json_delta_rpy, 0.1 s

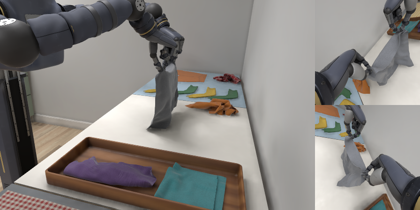R 582 8 253, 2 12 -99, 66 74 11, 0, tips 14 39 123, 16 54 124, 7 45 63, -10 43 56, -22 42 51. L 576 198 253, 9 -8 -99, -92 38 -12, 0, tips 16 -39 124, 16 -53 124, 7 -45 62, -10 -43 56, -22 -42 51. Base. Camera 780 -745 401, -25 91 -34, 96 28 4

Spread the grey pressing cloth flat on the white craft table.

{"right": {"position": {"x": -0.6, "y": 5.4, "z": 7.9}, "rotation": {"roll": -0.1, "pitch": -0.1, "yaw": 0.2}}, "left": {"position": {"x": 1.2, "y": 7.4, "z": 7.8}, "rotation": {"roll": -0.1, "pitch": -0.3, "yaw": -0.5}}}
